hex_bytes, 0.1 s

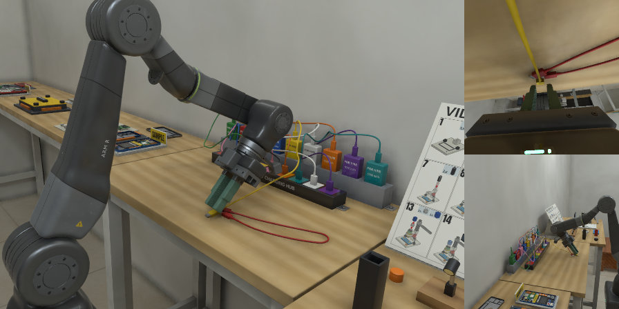R -23 356 797, -53 77 -37, 57 0 -82, 21. Base. Camera 385, 1 29 96, 100 -4 0

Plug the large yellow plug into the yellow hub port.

81D803826800800800CED800800800
